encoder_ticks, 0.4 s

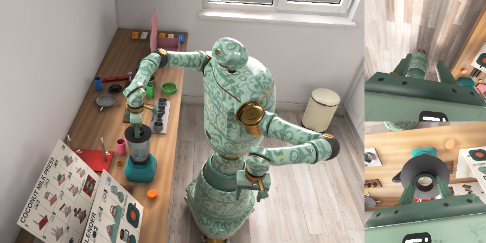R joints 119 -4 -106 58 -96 105 -139, 537 41 287, 0 1 -100, 27 96 1, 54. L joints 70 120 -49 118 150 -119 -70, 248 531 309, 1 0 -100, 91 -42 0, 66. Torso joints 311. Base. Camera 745 1085 1285, -28 -69 -66, -94 34 4
3406,2004,846,2709,951,3248,464,54,2840,3412,1492,3390,3754,692,1251,66,311,0,0,2048

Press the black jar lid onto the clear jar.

3407,2005,846,2710,952,3248,464,72,2839,3412,1493,3389,3754,691,1251,62,311,0,0,2048
